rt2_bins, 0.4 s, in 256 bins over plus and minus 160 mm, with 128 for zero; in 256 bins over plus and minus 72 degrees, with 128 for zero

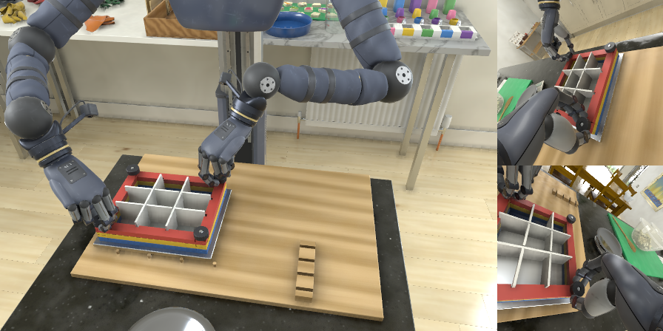R 578 -167 77, 0 -1 -100, 50 87 -1, 20, tips 14 30 124, 24 64 125, 6 65 125, -10 40 61, -21 40 55. L 423 37 78, 0 1 -100, -71 70 1, 19, tips 14 -29 124, 24 -62 125, 6 -63 125, -10 -40 60, -21 -40 55. Base. Camera 1074 203 635, -77 -12 -62, -14 99 -2

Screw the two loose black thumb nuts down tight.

0 128 128 129 128 129 55 243 129 134 125 127 125 127 128 124 126 128 129 126 127 128 126 127 127 128 128 128 54 244 128 128 128 128 128 128 128 128 128 128 127 127 128 127 126 128 128 128
